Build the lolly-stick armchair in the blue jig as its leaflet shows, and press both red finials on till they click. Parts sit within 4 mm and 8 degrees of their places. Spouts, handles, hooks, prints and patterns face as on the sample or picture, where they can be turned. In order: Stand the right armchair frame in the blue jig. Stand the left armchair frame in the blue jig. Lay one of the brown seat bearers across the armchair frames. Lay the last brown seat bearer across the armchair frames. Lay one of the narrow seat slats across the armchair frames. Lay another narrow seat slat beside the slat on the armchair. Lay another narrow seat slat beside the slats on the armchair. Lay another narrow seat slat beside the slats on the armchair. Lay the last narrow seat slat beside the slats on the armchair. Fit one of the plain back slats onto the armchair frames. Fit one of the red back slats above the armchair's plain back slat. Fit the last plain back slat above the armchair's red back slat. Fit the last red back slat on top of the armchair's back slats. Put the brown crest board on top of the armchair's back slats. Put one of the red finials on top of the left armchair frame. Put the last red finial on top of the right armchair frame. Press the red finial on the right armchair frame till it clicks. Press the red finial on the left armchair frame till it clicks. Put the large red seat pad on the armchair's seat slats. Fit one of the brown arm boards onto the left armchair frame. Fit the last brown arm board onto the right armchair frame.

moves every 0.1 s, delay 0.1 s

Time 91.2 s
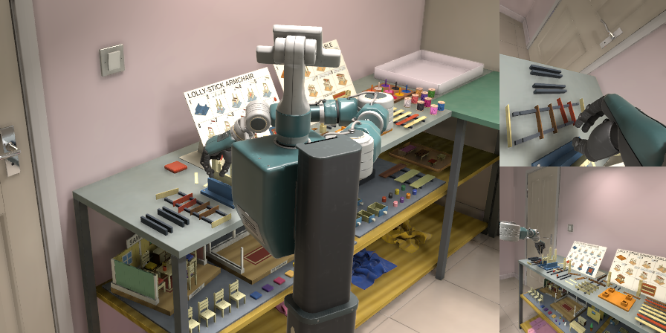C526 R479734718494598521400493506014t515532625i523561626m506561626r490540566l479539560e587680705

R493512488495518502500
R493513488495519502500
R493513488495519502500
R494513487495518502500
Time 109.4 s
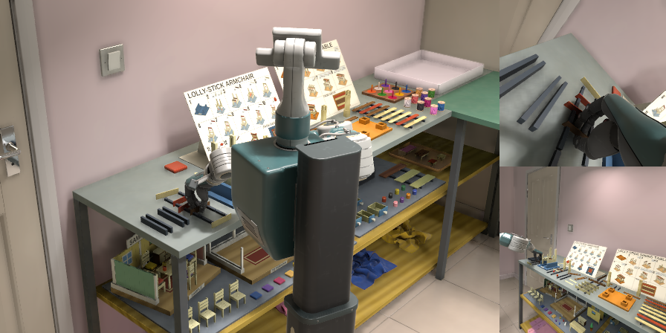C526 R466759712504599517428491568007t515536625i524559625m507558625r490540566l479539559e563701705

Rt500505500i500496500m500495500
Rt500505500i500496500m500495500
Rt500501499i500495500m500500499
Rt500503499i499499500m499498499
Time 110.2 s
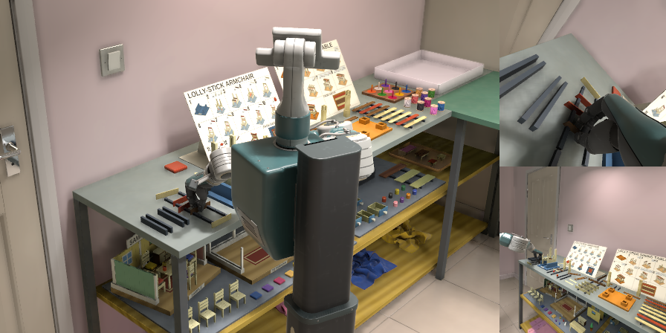C526 R466759712504599517427491568000t515541625i524554625m506554626r490540564l478539557e563701705

R499500499r500500497l501501498
Rm500491495l500500498
Rr500500497l500500498
Rl500500498
Rt502516494r500501497l500501498
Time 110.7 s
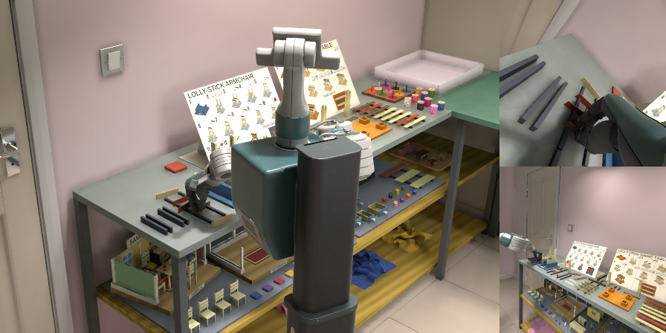C526 R466759712504599517427491568000t514542624i523554625m506553626r491540560l479540554e563701705

hold
hold
R500495499r499501499l500501499
R501489498
R504483497
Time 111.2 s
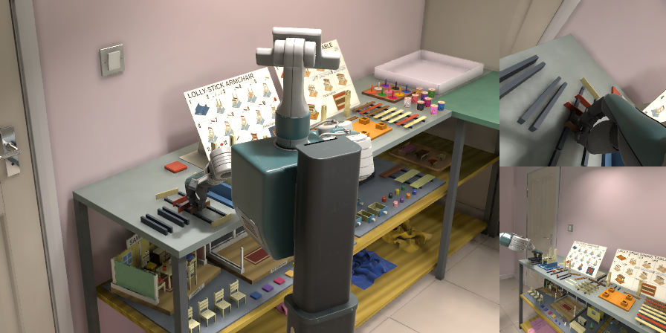C526 R466758712504599517427491568000t514542624i523554625m506553626r490541557l478541552e563701706

R510480495501500501500r500501499l500501499
R522479492502500502500
R533479490502499503500
R542477493503499504500e548487495
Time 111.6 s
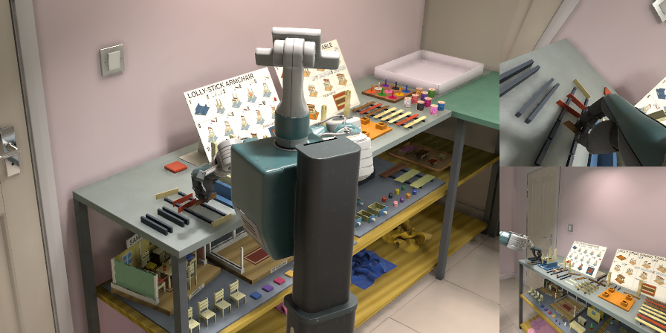C526 R473749710502598518428488568000t514542624i523554625m506553625r490542556l478542551e568698706

R546475498504500504500e553484491
R546473507504500504500e557481486
R542472517504500505500
R535474525504500504500
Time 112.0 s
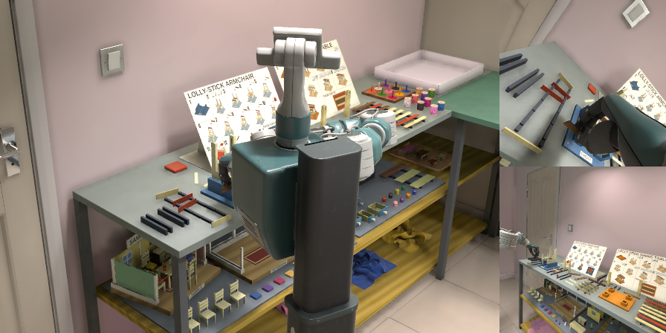C526 R492738712495597524428480567000t514542624i523554625m506553625r490542556l478542551e590692702

R528478529504500504500
R519482528503500503500
R513486524502500502500
R508490517502500501500
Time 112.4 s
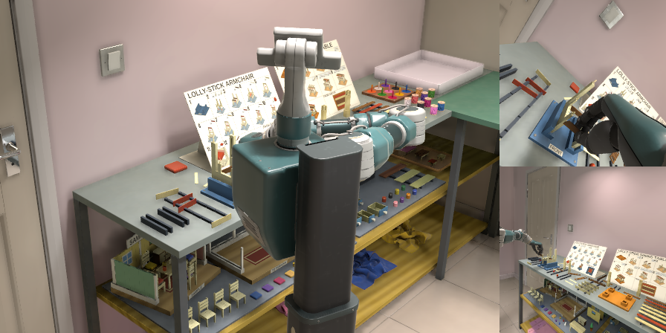C526 R503730724490595529429473565000t514542624i523554625m506553625r490542556l478542551e607686694

R505494510502500501500
R502497504
hold
hold
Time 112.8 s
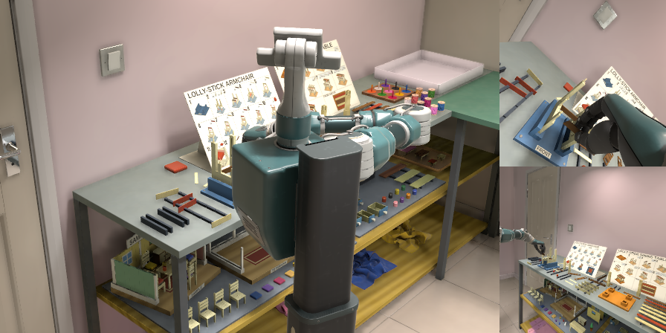C526 R505727728489595531430471565000t514542624i523554625m506553625r490542556l478542551e610685692

hold
R494499502500497499500
R488499505500495498500
R485500509499496499500
R485501511498498501500e490499507
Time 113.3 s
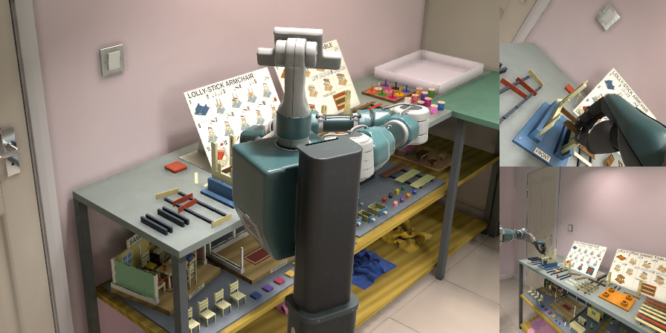C526 R502727730489595530427472562000t514542624i523554625m506553625r490542556l478542551e608685694

R490503508e492499505
R495506503499499502500
R498508500498499502500
R500508500498500502500
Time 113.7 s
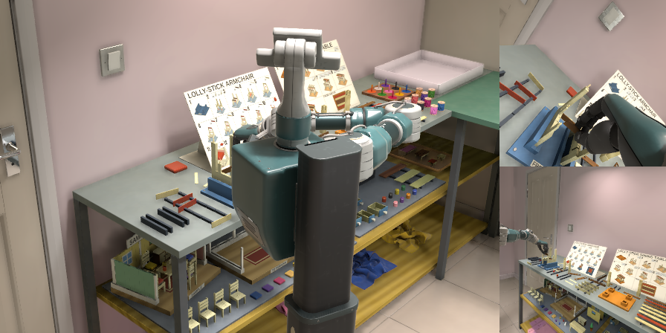C526 R498729733487595527426472561000t514542624i523554625m506553625r490542556l478542551e605685696

R500506500499500502500
R501504500
R501504500500500500500
R499506499
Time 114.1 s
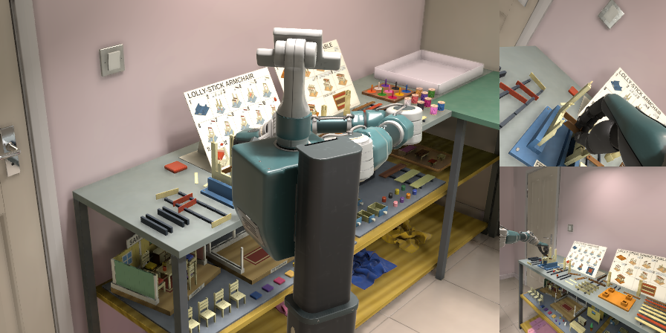C526 R498732734484595525426472561000t514542624i523554625m506553625r490542556l478542551e606686695

R496510500
R494512501t501515494i499493497m499491496r500501499
R494511502
R495509501
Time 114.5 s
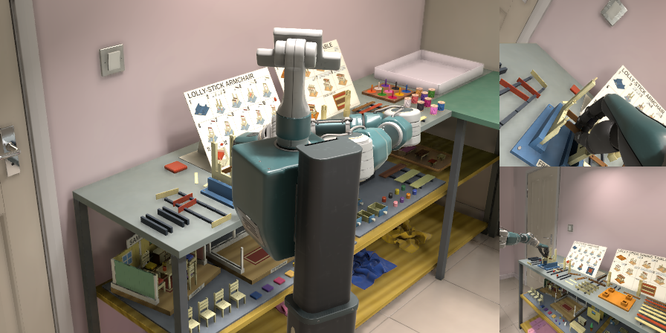C526 R497736734485596525426472562000t514542624i523554625m506553626r490542556l478542551e604688696

R497506500
R499503500
R500500500
R501500500
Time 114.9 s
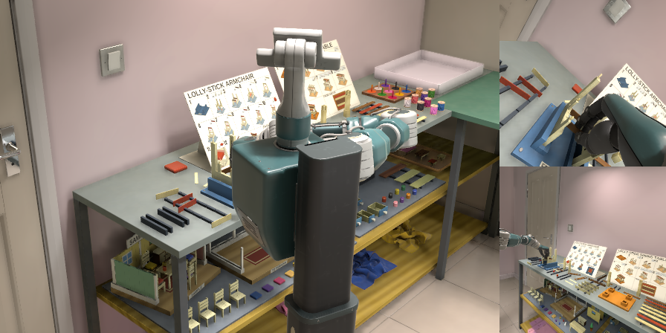C526 R496739735485596525426472562000t514541624i524554625m506553626r490543556l478542551e603689697

R501501499503501498500
R500502497505501496500
R498502496
hold
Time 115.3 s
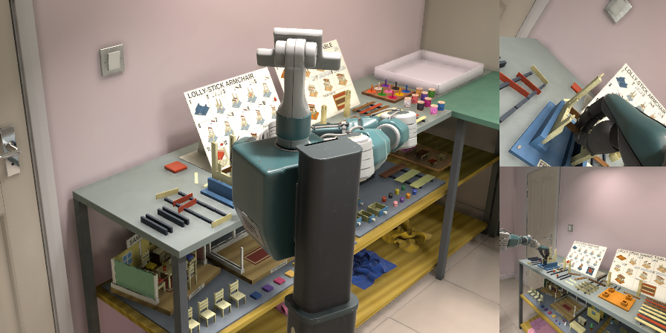C526 R496740735487595529426472561000t514541624i524554625m506553626r490543556l478542551e602690697

R498501499
R497500501
R496500501500500499500
R497500501
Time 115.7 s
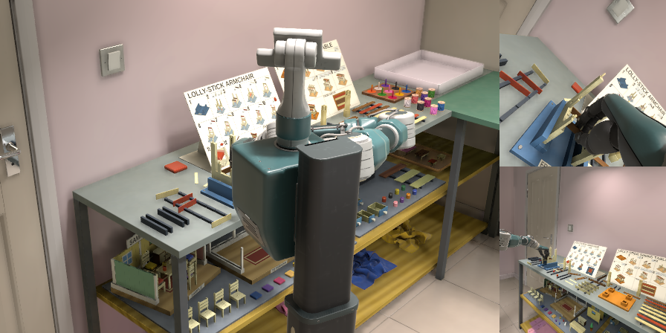C526 R496740735488595529426472561000t514541624i523553625m506553626r490543556l478542551e601690697

hold
R501500498
R502500496
R502500496
